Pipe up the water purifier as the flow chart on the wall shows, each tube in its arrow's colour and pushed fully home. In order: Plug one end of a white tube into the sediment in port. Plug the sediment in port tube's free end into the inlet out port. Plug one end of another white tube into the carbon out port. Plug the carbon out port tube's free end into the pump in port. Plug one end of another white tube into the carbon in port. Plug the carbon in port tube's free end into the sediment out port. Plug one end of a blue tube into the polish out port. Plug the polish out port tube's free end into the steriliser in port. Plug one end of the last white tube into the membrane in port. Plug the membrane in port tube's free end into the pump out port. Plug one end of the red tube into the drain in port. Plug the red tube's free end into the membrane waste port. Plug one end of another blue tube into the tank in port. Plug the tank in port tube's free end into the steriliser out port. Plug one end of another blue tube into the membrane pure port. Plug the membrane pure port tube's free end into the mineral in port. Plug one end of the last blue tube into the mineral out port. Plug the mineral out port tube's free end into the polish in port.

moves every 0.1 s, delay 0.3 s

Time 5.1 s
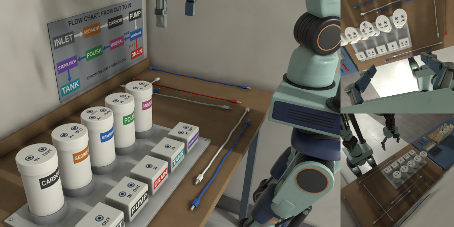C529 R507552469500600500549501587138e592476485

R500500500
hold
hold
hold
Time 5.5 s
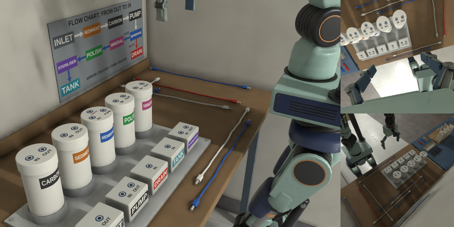C529 R507550469500600500549500587138e592470485

B504504500
B511512500
B518521500
B521525500
B521524500
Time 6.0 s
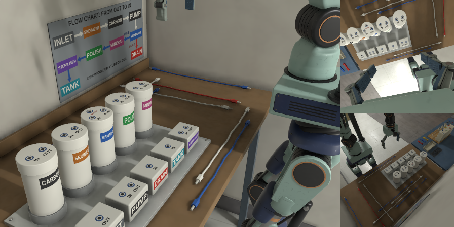C529 R506549469499600500549501587138e592471485

B517519500
B509510500
hold
hold
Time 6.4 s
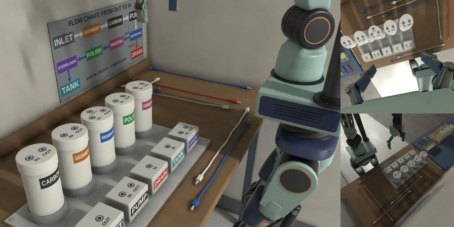C529 R495549465500600500549501587138e580471480

hold
hold
hold
hold
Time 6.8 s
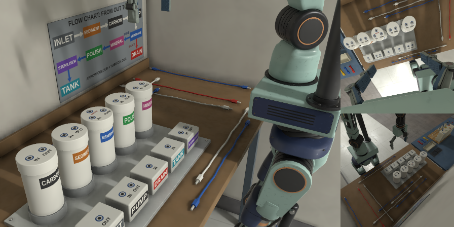C529 R491549464500600500549501587138e576471479

R491508501498502496460
R481518501496504493460
R469527502494508491460
R463530503493512490460
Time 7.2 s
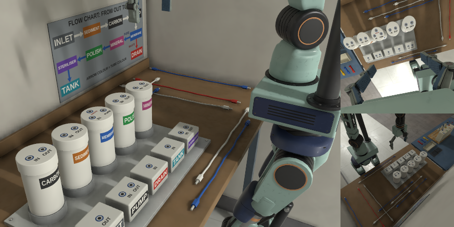C529 R491549464500600499549501587138e576471479

R458533504493516490460
R454537504492519491460
R453538504491520492460
R453539505490521492460
